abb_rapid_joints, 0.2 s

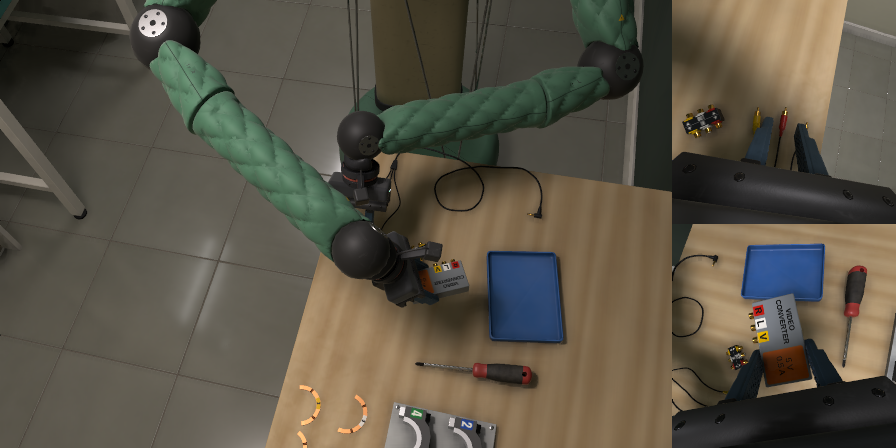R joints 73 25 -87 72 -76 66 -66, 898 2 125, -13 49 -86, 96 26 0, 52. L joints 47 15 -70 97 -157 84 61, 771 -126 63, 49 -8 -87, -17 -99 0, 28. Torso joints 846. Camera 1416 -23 1264, -49 -11 -87, -5 99 -9
T_ROB_R: MoveAbsJ [73.0,25.0,-87.1,72.0,-76.3,66.2,-65.6], vmax, fine, tool0;
T_ROB_R: g_MoveTo 51.6;
T_ROB_L: MoveAbsJ [47.2,15.3,-70.2,97.2,-157.3,84.4,60.6], vmax, fine, tool0;
T_ROB_L: g_MoveTo 28.2;
Set_torso [846.2];

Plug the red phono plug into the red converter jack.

T_ROB_R: MoveAbsJ [73.0,24.7,-87.1,71.8,-76.3,66.1,-65.6], vmax, fine, tool0;
T_ROB_R: g_MoveTo 41.5;
T_ROB_L: MoveAbsJ [47.2,15.4,-70.2,97.3,-157.3,84.4,60.6], vmax, fine, tool0;
